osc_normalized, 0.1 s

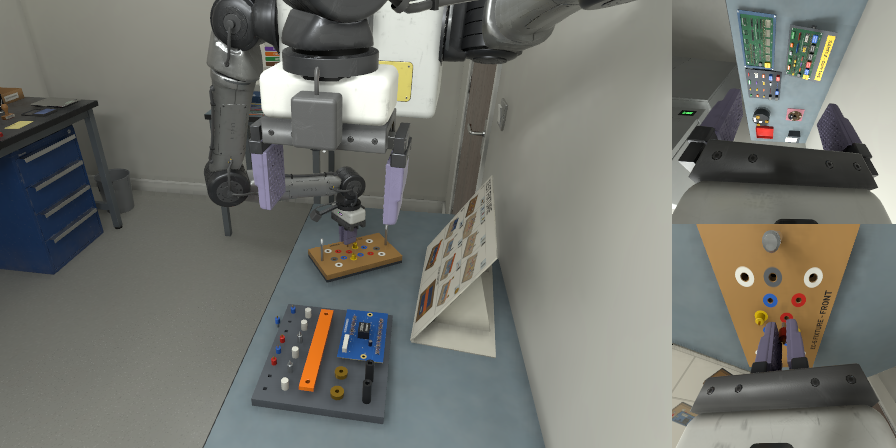R -166 -65 80, 1 0 -100, -65 -76 -1, 10. L 609 90 607, 0 0 -100, 0 100 0, 94. Base. Camera 948 179 779, -84 -21 -50, -24 97 0

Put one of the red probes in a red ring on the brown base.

[-0.009, 0.003, -0.024, -0.005, 0.003, 0.005, 0.86, 0.000, 0.000, 0.000, 0.000, 0.000, 0.000, -1.00, 0.000, 0.000, 0.000]
